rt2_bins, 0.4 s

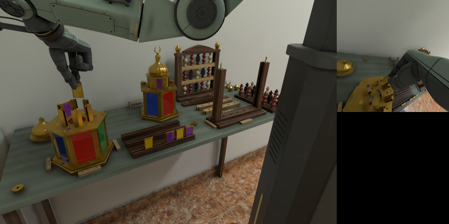R 90 635 243, 9 1 -100, 99 -6 9, 0, tips 20 45 149, 23 63 151, 8 54 76, -13 52 68. Base. Camera -457 284 423, 89 12 -43, 13 -99 -1

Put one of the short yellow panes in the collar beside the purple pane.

0 128 128 121 128 128 128 255 129 127 128 128 129 128 128 128 128 128 128 128 128 128 128
